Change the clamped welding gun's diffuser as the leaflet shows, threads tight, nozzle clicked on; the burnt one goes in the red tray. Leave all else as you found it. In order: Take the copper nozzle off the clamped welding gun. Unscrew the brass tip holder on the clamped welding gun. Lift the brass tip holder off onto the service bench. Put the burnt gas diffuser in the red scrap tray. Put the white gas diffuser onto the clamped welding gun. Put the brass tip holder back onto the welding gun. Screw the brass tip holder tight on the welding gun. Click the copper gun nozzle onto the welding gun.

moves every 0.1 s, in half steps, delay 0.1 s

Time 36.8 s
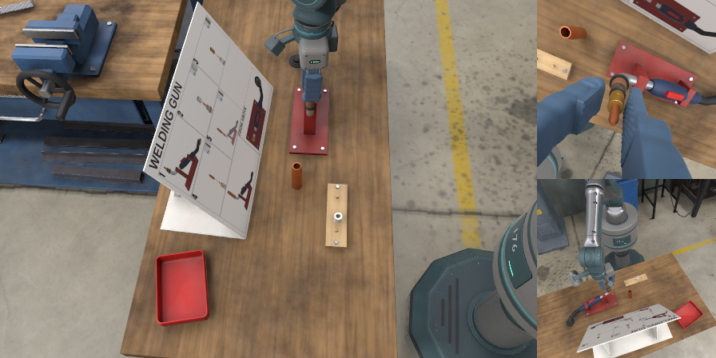C560 R512683406500600500503500600023e592590362

R502498496500516498500
hold
hold
hold
R502498498500500500488
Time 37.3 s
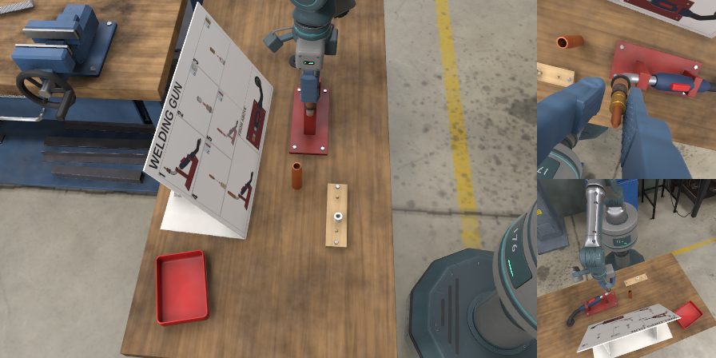C560 R512683405501600500514500599023e592590362

hold
hold
hold
hold
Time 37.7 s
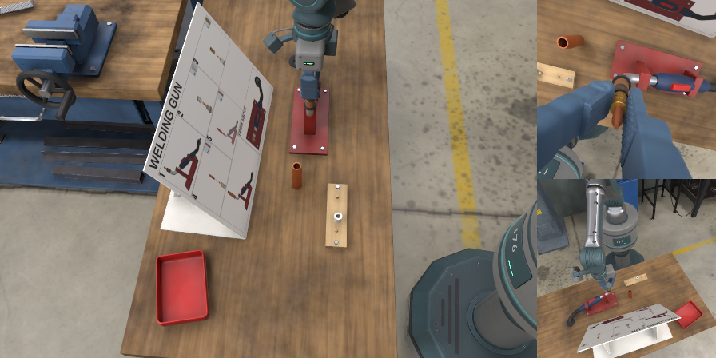C560 R512683405501600500515500599014e592590362

hold
R500496498500484502500
R500496498500460502500
R498496498500430500500
R496496498500402500500
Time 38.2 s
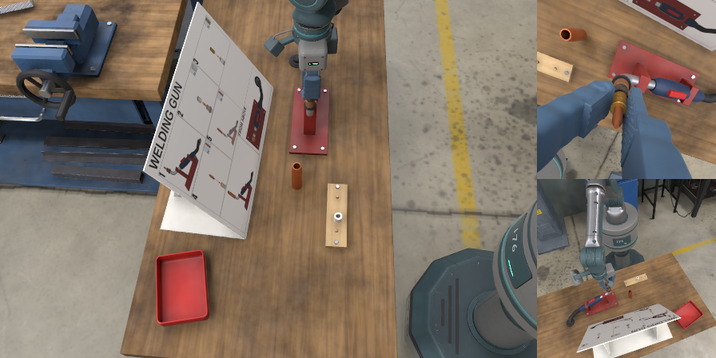C560 R512683405500600500495500600014e592590362

R495496495500388502500
R495496495500384502500
R497496494500382502500
R497496492500380502500
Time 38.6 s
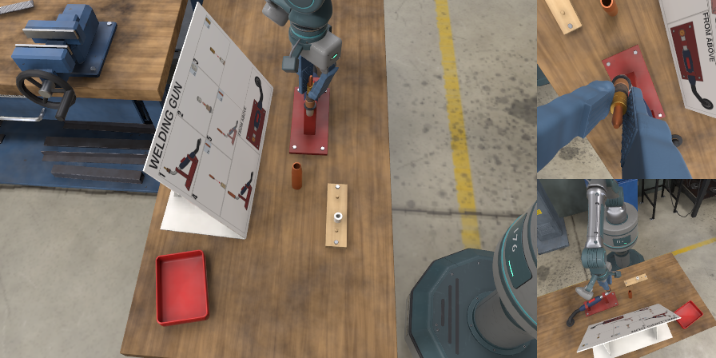C560 R510683405501600500431500572014e591591361

R499496492500382502500
R501496492498382502500
R501496492498382500500
R503496492500382500500
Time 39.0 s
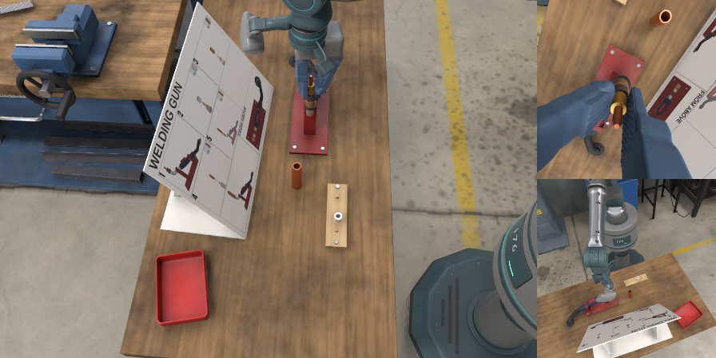C560 R510683403500600500401500483014e592590361

R505496493500382502500
R507496493500382502500
R507496495500382500500
R509496495500382500500
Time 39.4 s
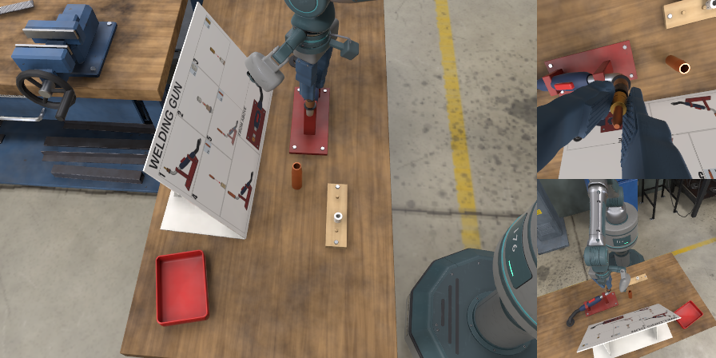C560 R511683402499600500449500414014e593589360

R508496497500380500500
R508496499500380500500
R508496499500382500500
R508496501500382500500
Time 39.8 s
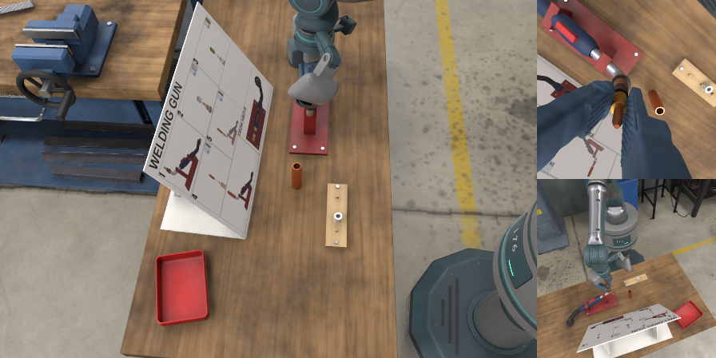C560 R512683402500600500534500406014e594588360

R508496503500382500500
R506496503500382500500
R505496505502382500500
R503496504502382500500
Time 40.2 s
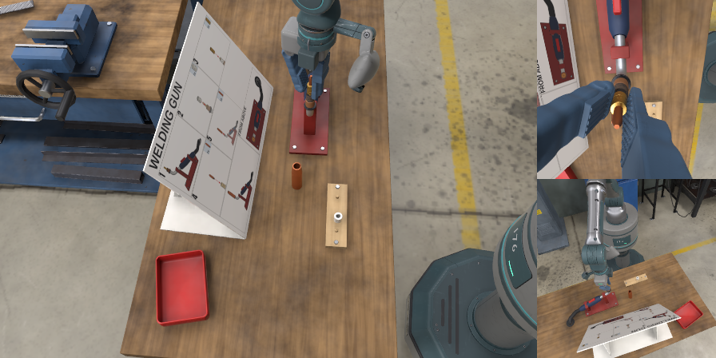C560 R513683403500600499594500465014e594588360

R501496506502382500500
R499496506500382500500
R500496504502394500500
R500496502502414502500
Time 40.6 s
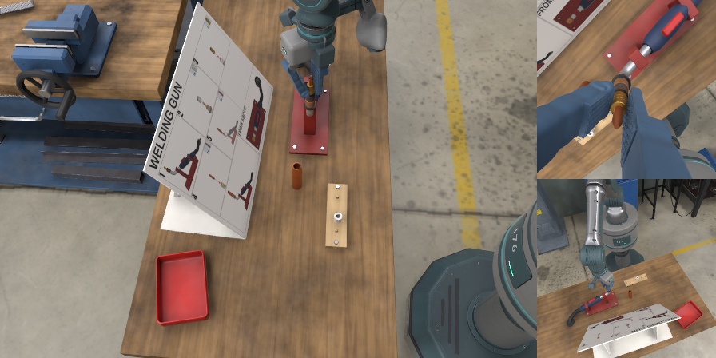C560 R513683404501600499588500548014e593589361

R500496500500442502500
R500496500500474500500
R502496498
hold
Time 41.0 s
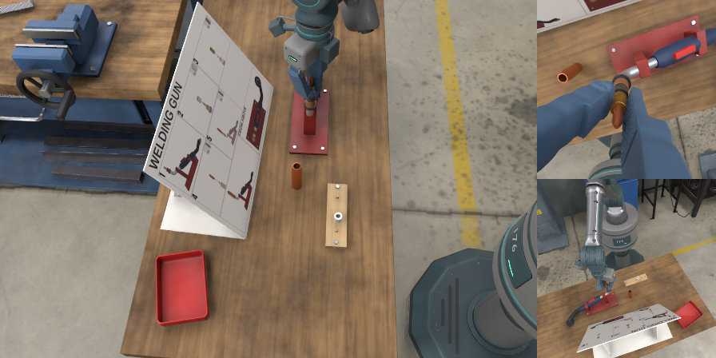C560 R513683405501600500566500575014e593589361

hold
R502496498500500500510
R502496498500500502509
hold
hold
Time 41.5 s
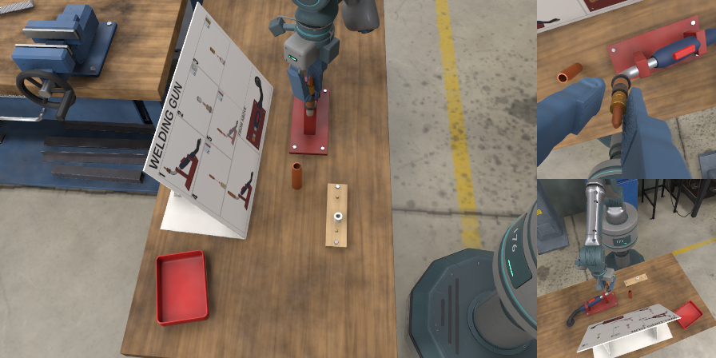C560 R513682405500600500566500575024e593589361

R502498498500508500500
R506498499500524498500
R508496499500544498500
R507496495500564500500
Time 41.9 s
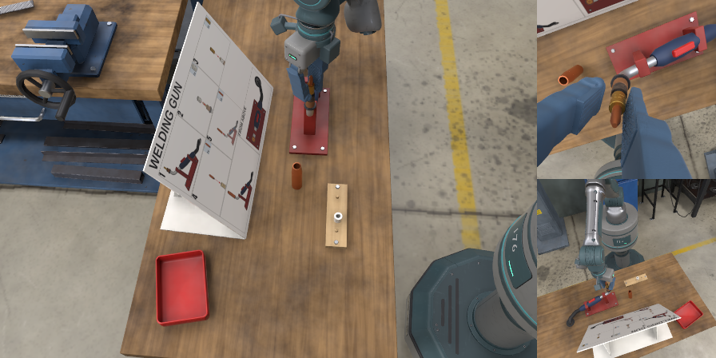C560 R513682405500600500569500572023e594589361

R505496491502584500500
R505498489500598500500
R503498488500608500500
R501498488500612500500
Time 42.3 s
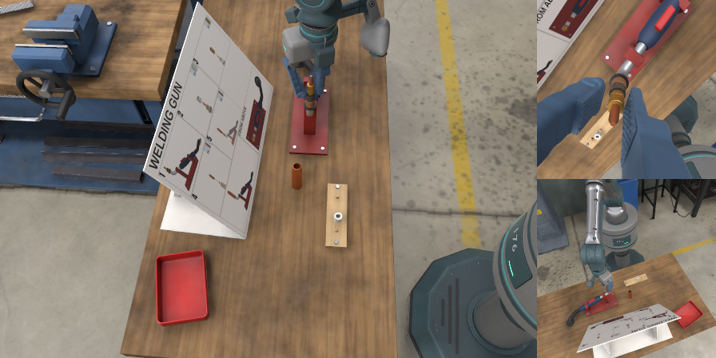C560 R514682404500600500596500528023e594588360

R499498488500612500500
R497498488500612500500
R495496489500612500500
R495496491498612500500
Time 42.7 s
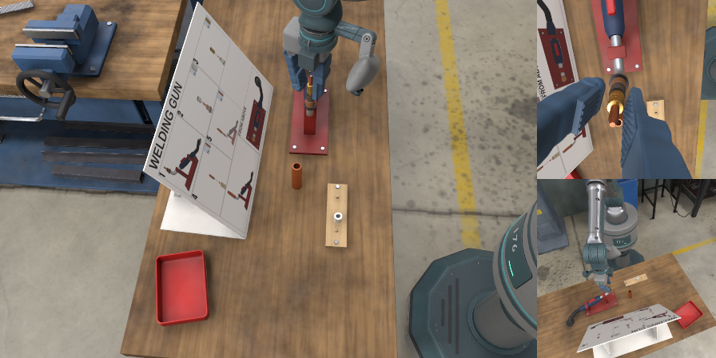C560 R514682402500600500581500441023e595587359

R493498493498612500500
R492498497500612500500
R492498497500610500500
R492498499500610500500
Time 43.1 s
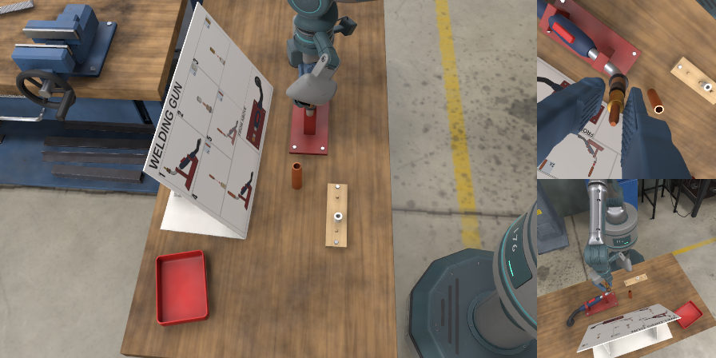C560 R512682401500600500521499402023e593588359

R492496501500612500500
R492496503502612500500
R496496503502612500500
R495498505500612500500
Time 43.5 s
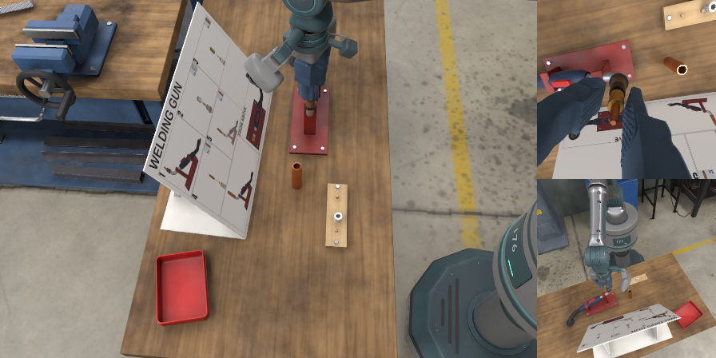C560 R510682401500600500435500424023e592590360

R497498508500612500500
R499498508500610500500
R503496508502610500500
R505496509502612500500
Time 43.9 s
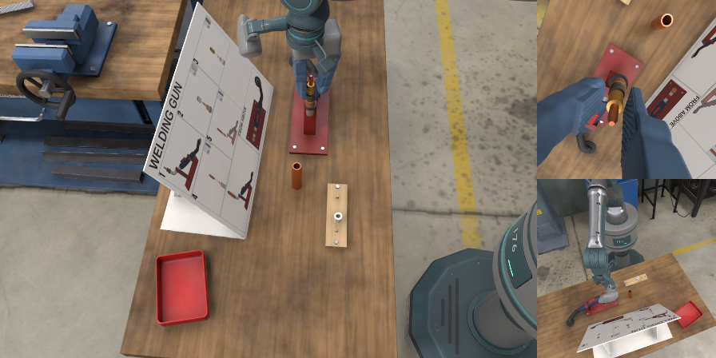C560 R509682403500600500400500496023e591591361

R505496507500612500500
R507498507500612500500
R509498505500612500500
R512498503502612498500
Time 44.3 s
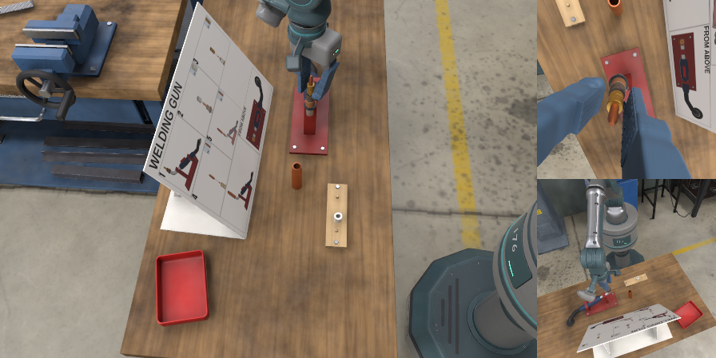C560 R510682405500600500422500563023e591591362

R510496499500604498500
R508498497500592498500
R509498495500574500500
R507498493500554500500
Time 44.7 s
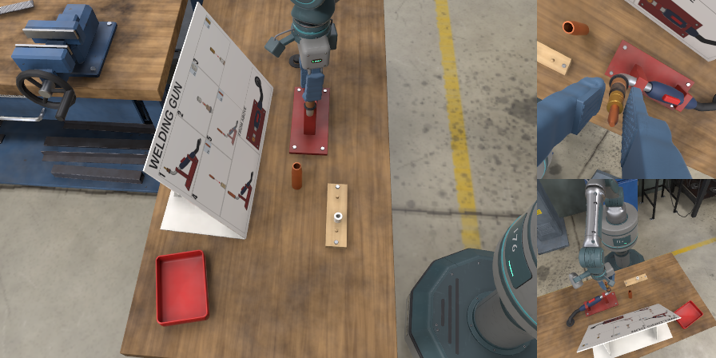C560 R512682406500600500497500600023e592590362

R505496495500534500500
hold
hold
R502498496500500500500
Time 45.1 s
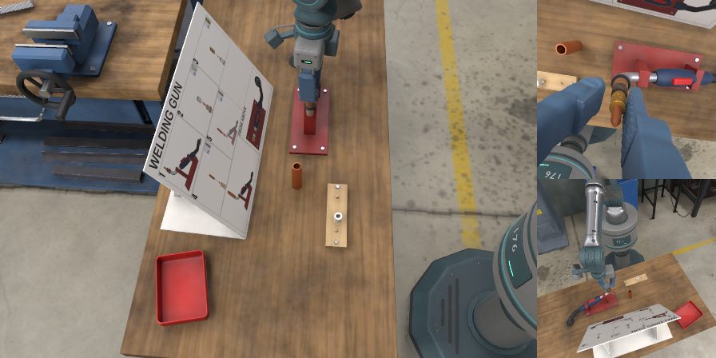C560 R512682405500600500525500597023e593590362

hold
hold
R500496498502500500488
hold
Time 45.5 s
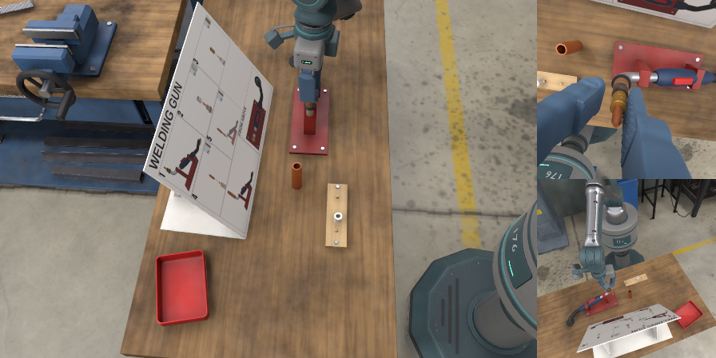C560 R512682405500600500525500597023e593590361

hold
hold
hold
hold
R502498498498486500500
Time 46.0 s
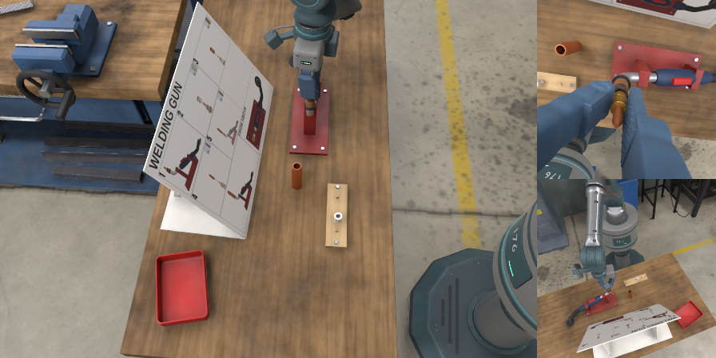C560 R512682405500600501525499597014e593589361

R500496498498462500500
R498496498500434500500
R496496498500408500500
R496496498500392502500
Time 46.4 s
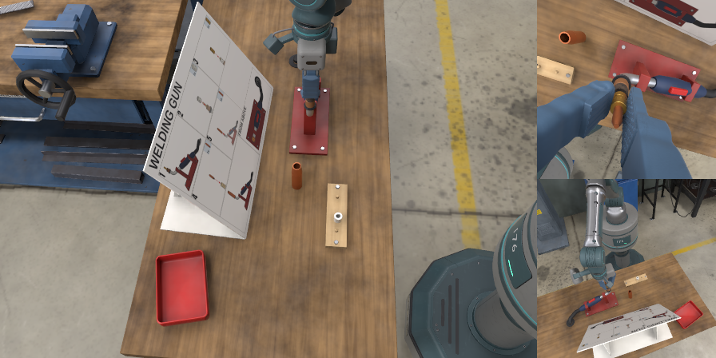C560 R512682405500600500499500600014e592590361

R495496495500388502500
R497496496500388502500
R497496494500388502500
R499496494500388502500
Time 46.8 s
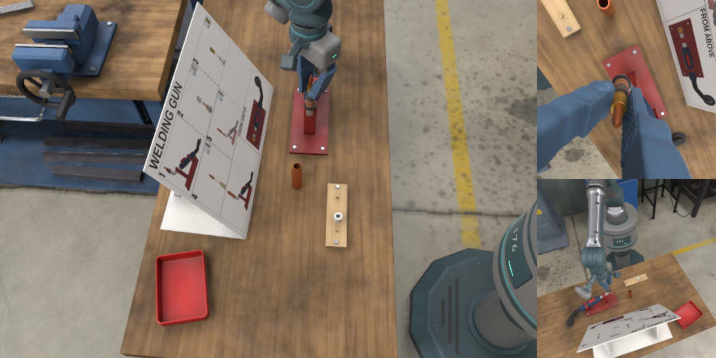C560 R510682404500600500427500568014e592591361

R499496492500388502500
R501496492500388500500
R501496492500388500500
R503496492498388500500
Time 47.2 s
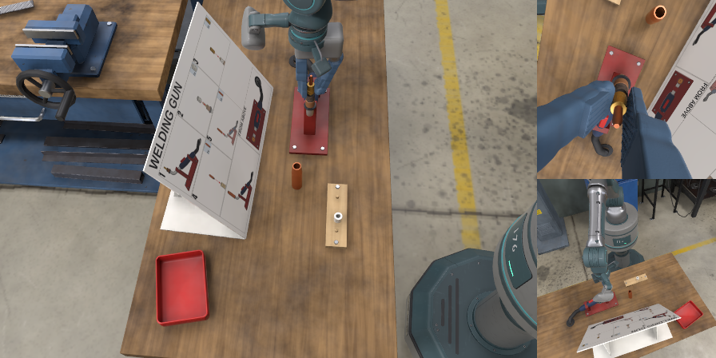C560 R510682403500600501400500493014e592590361

R505494493498388502500
R505494493500388502500
R507494495500388500500
R507494495500388500500
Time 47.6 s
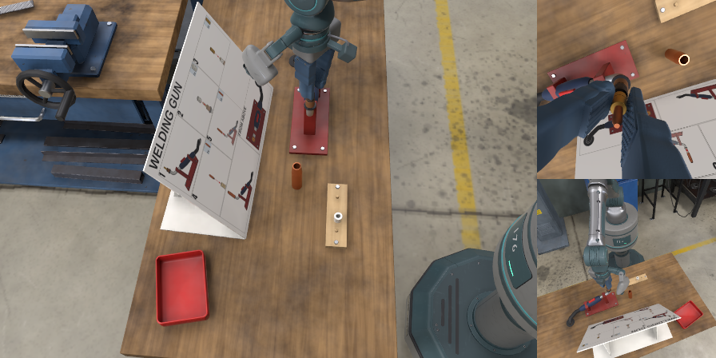C560 R511682402500600500437500422014e593589360

R508494497500388500500
R508494497500388500500
R508494499500388500500
R508494501500388500500
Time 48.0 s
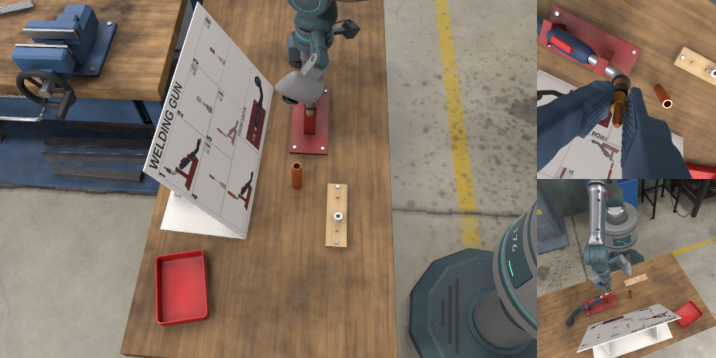C560 R512682402500600500515500401014e593588360

R508494501500388500500
R506494503500388500500
R506494503500388500500
R504494502500400500500
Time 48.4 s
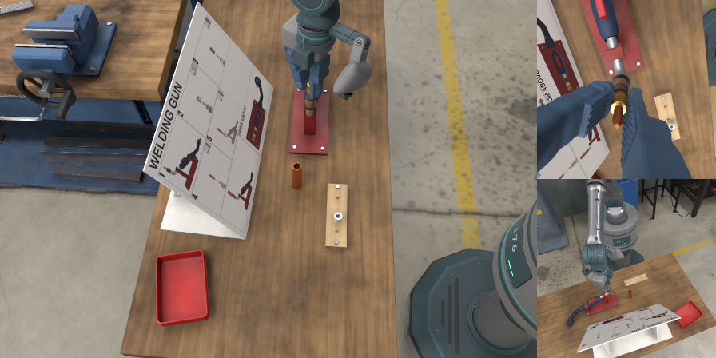C560 R513682402500600499583500444014e594588360

R504496502500418500500
R502496502500446500500
R502494500502476500500
R502492498
